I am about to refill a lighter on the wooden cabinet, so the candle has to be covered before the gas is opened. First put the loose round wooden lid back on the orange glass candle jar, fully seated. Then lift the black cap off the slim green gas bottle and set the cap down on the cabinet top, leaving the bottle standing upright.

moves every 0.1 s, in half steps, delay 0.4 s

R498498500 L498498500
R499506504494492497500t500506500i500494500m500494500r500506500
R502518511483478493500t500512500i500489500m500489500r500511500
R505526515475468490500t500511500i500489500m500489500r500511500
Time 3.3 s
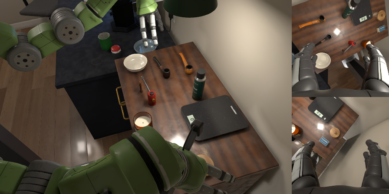C551 R513619292539588528578485440126t518426647i518574647m482574647r482426647e430613283 L495619423518595474480478404126t518574647i518426647m482426647r482574647e420593409

R507528518472464487500t500509499i500489499m500489499r500511499
R507530519472462487500t500506500i500489500m500489500r500511500
R507530518472462487500t500505500i500489500m500489500r500511500
R507530518472462487500t500506500i500488500m500488500r500512500 L496498499
R507532518472462487500t500507500i500489500m500489500r500511500
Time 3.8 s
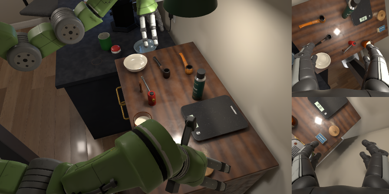C551 R515623294539589523586473457109t518438647i518562647m482562647r482438647e429614284 L495619423518595474480478404126t518574647i518426647m482426647r482574647e421593409

R505530517472462487500t500508500i500489500m500489500r500511500
R505530517470462486500t500508500i500490500m500490500r500510500
R507530518470462486500t500508500i500495500m500495500r500505500
R507532518472462487500t500509500i500496500m500496500r500504500
R507532518472462487500t500509500
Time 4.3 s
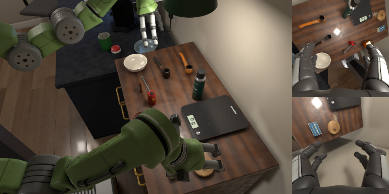C551 R517632299543589514590456501082t518448647i518545647m482545647r482455647e426619289 L495619423518595474480478405126t518574647i518426647m482426647r482574647e421593409

R505530517472462487500t500504499i500488498m500488498r500512498
R505530515472464487500t500501500i500499500m500499500r500501500
R507532516472464487500t500501500
R507530518472462487500e483512503
R505532517472462487500e481512503
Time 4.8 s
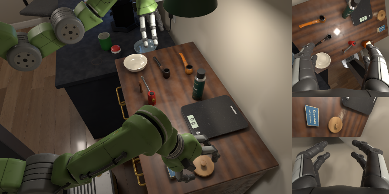C551 R520641304550586506575452545060t518461647i518537647m482537647r482463647e422624291 L495619423518595474480478405126t518574647i518426647m482426647r482574647e421593409

R505532515472462487500e480512500
R505532515472462487500
R507530516472462487500
R507532516472462487500
R505532515472462487500
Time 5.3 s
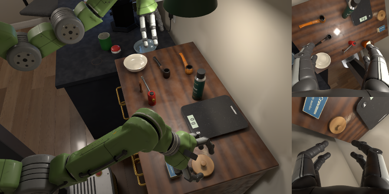C551 R523650309559581503547463580058t518463647i518536647m482536647r482464647e416628293 L495619423518595474480478405126t518574647i518426647m482426647r482574647e421593409

R505532515472462487500
R505530515474464487500
R505528515476466488500
R504518509483476491500
R502506502492490497500
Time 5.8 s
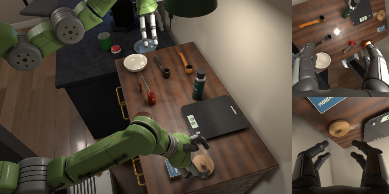C551 R525659313567574505510484598058t518463647i518537647m482537647r482463647e411632293 L495619423518595474480478405126t518574647i518426647m482426647r482574647e421593409

hold
hold
hold
hold
R496498497
